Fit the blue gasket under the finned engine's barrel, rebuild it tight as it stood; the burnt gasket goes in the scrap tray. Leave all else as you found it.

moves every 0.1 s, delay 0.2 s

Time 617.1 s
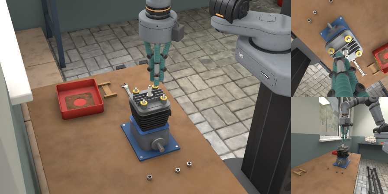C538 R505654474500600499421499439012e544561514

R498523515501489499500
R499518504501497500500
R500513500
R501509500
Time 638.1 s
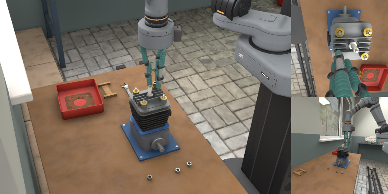C538 R504666482500600500476500403021e542563517

hold
R500500500500500500479
hold
hold
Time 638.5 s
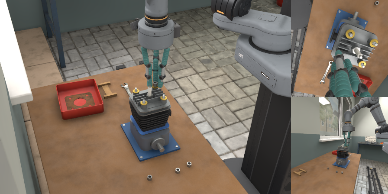C538 R504666482500600500493500400021e542563517

hold
hold
hold
R500500500500504500500
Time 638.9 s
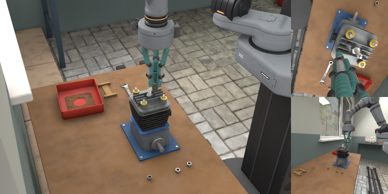C538 R504666482500600500493500400012e542563517

R500500500500523500500
R500500501500542500500
R500500501500551500500
R500500501500553500500
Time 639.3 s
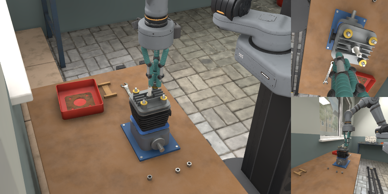C538 R504666482500600500470500405012e542563517

R500500500500553500500
R500500501500553500500e499502501
R500500501500553500500
R500500501500552500500
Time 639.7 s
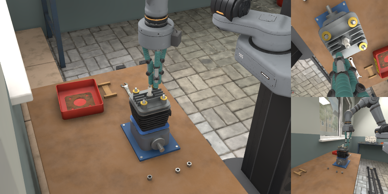C538 R504666482500600500410500455012e542563517

R500500501500553500500
R500500501500553500500
R500500501500553500500
R500500501500553500500
